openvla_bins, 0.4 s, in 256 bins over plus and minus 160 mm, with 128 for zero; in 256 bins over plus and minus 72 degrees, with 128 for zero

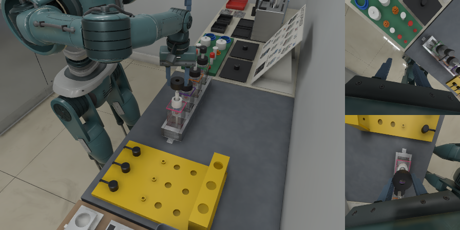R 17 -112 862, 0 74 68, -100 -2 2, 46. L 68 -487 1147, 1 73 68, 9 68 -73, 56. Base. Camera 740, 0 -73 -68

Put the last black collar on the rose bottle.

128 132 131 128 128 128 87 128 128 128 128 128 128 129 128 128 128
